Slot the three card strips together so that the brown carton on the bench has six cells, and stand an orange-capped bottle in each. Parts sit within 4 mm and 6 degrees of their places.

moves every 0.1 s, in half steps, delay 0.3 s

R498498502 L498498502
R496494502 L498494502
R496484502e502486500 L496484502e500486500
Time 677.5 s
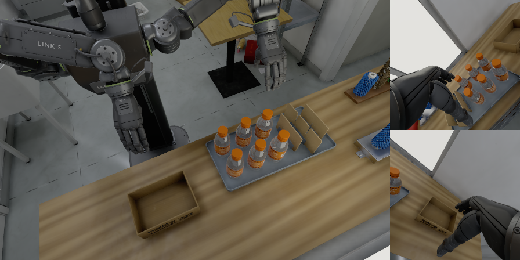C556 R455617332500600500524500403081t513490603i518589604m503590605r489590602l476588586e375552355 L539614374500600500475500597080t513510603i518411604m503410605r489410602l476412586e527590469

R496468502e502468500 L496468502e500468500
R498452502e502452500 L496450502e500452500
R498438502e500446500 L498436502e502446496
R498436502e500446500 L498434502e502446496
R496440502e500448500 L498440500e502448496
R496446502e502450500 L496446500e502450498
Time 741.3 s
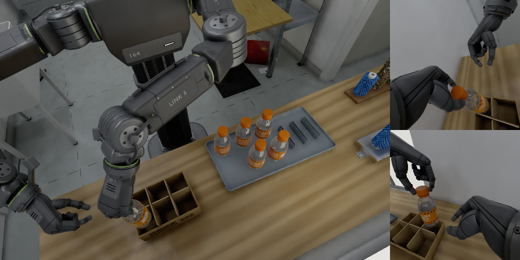C556 R422631285559576525539500408006t513526604i513552605m505537562r492534556l482533550e344580354 L450620286501600501541499591015t512481605i513442605m506463555r492466549l482466545e511574363

hold
L502502504
L502506504
L502510504
L502510504
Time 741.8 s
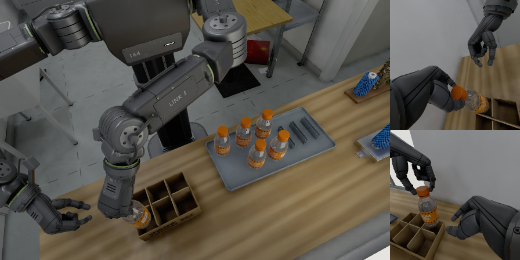C556 R422631285559576525539500408006t513526604i513552605m505537562r492534556l482533550e344580354 L450620286501600500540500591015t512481605i513442605m506463555r492466549l482466545e511574363

L502510504
L502510504
L502512504e496520498
L502512504e498528498
L502512504e496524498
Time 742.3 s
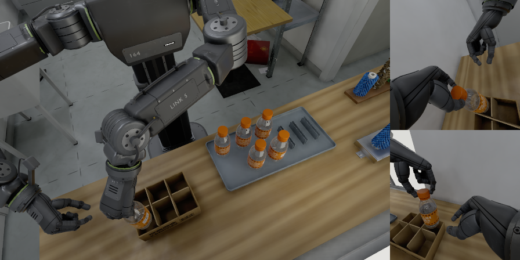C556 R422631285559576525539500408006t513526604i513552605m505537562r492534556l482533550e344580354 L450623286501600500540500591015t512481605i513442605m506463555r492466549l482466545e511576362

L502508504
L502506504500500500500
hold
hold
hold
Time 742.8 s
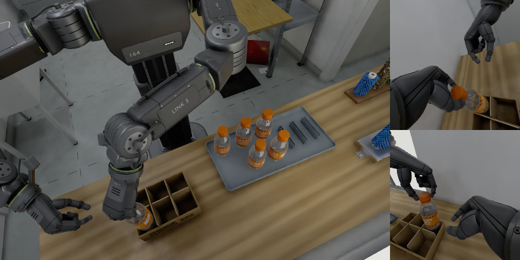C556 R423631285559576525539500408006t513526604i513552605m505537562r492534556l482533550e344580353 L450625286501600500540500591015t512481605i513442605m506463555r492466549l482466545e511579362

hold
hold
L502498506
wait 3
L504510504
L504524504
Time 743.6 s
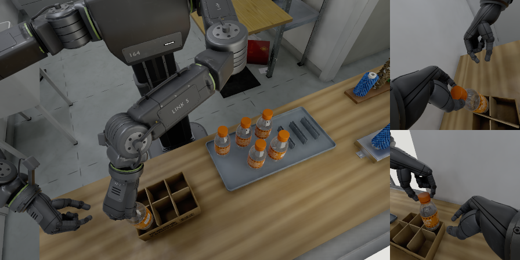C556 R422631285559576525539500408006t513526604i513552605m505537562r492534556l482533550e344580354 L450626286501600500541499591015t512481605i513442605m506463555r492466549l482466545e512579362

L504546504
L502562504
L502572504e490552500
L502572504e490554502
L502556504e490544502
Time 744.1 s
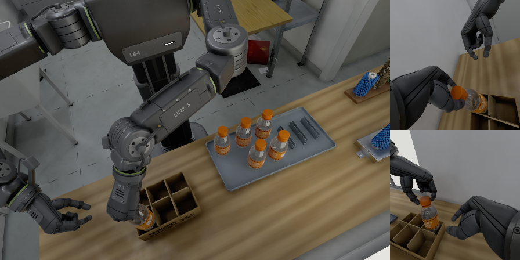C556 R422631285559576525539500408006t513526604i513552605m505537562r492534556l482533550e344580354 L450631286501600500541499591015t512481605i513442605m506463555r492466549l482466545e512581362

L500536504
L500520504
L500512504
L502506504t499492499i501507499r500499499
hold
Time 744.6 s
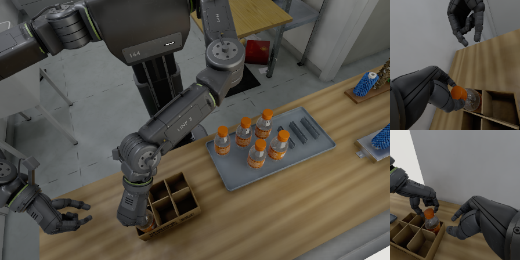C556 R423631285559576525539500408006t513526604i513552605m505537562r492534556l482533550e344580354 L450643286501600500541499591015t512481605i513442605m506463555r492466549l482466545e511590363

hold
Lt500494499i501506499
L502500504t500498500i500502500
L502502504t500501500i500499500
Lt500502500i500499500
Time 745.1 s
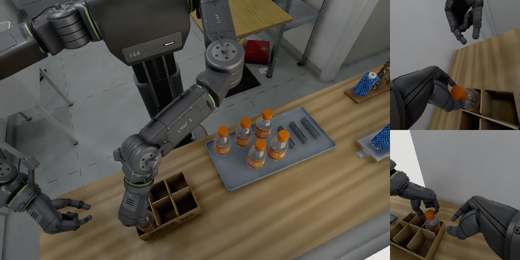C556 R422631285559576525539500408006t513526604i513552605m505537562r492534556l482533550e344580354 L450644286501600500540499591015t512480605i513442606m506463555r492465549l482466545e511591363

Lt500502500i500498500
Lt500503500i500498500
Lt501505500i500494500m500500501r500501501l500500501
L500498504t501505500m500500504r500501504
Lm500500505
Lm499500505r500500503l500500501
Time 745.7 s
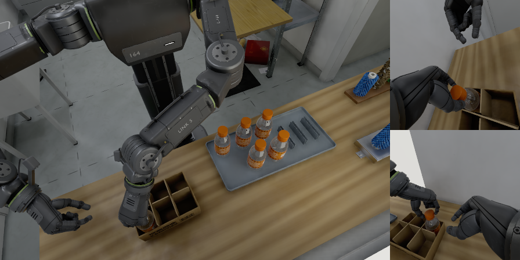C556 R422631285559576525539500408006t513526604i513552605m505537562r492534556l482533550e344580354 L450645286501600500540499591018t511483605i513440606m506463555r492465549l482466545e511592363

Lm499500504r500500503l500500501
L502490504r500500502l500500501
L502478504r500500502l500500501
L502454504l500500501
L502426506l500500501
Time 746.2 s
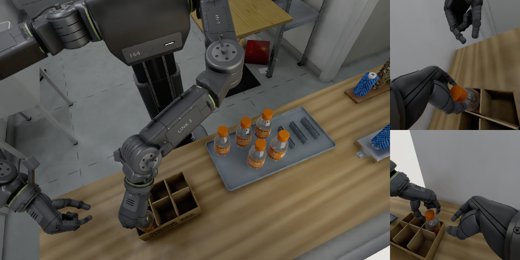C556 R422631285559576525539500408006t513526604i513552605m505537562r492534556l482533550e344580354 L450645286501600500540499591026t512488605i513434606m505463560r492466553l482466546e511592363

L516408518500498500500l500500501
L537406539500494500500l500500501
L561428565500492500500l501501503e592456518
L580458584500488500500l501501502e613468531
L592482596502488500500e621480543
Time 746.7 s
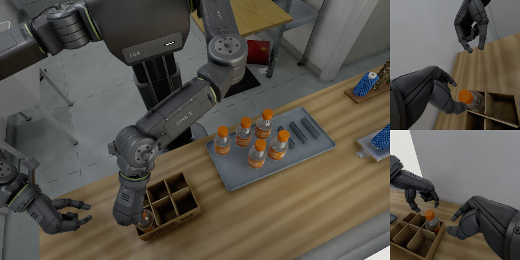C556 R423631285559576525539500408006t513526604i513552605m505537562r492534556l482533550e344580354 L450637287501600500540500591026t512488605i513434606m505463562r492466555l481466547e513587363

L596496600502486500500e615492549
L596500602502486500500e607494556
L594500602502486500500e603498564
L594500602502486500500e600498572
L594500602502486500500e594498578
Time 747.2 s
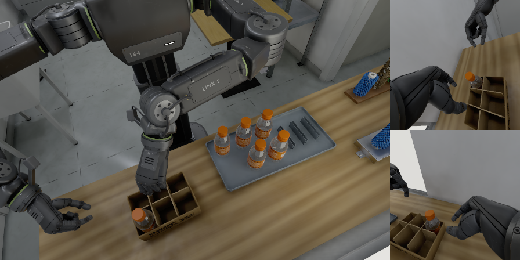C556 R423631285559576525539500408006t513526604i513552605m505537562r492534556l482533550e344580354 L467625303500600499533500594027t512488605i513434606m505463562r492466555l482467550e536580370

L596500600502486500500e590496586
L596500600502486500500
L596502600502486500500
L594502602502486500500
L588514594502486500500
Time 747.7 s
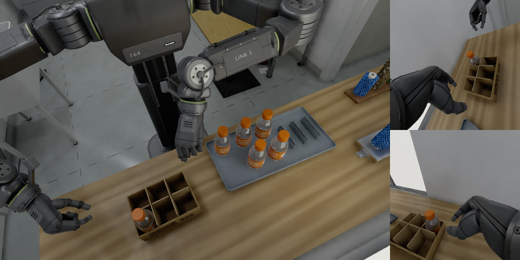C556 R423631285559576525539500408006t513526604i513552605m505537562r492534556l482533550e344580354 L486625324500600499523501597027t512488605i513434606m505463562r492466555l482467550e558579386

L576534582502488500500
L555550559
L533552535502496500500
L514538516
hold
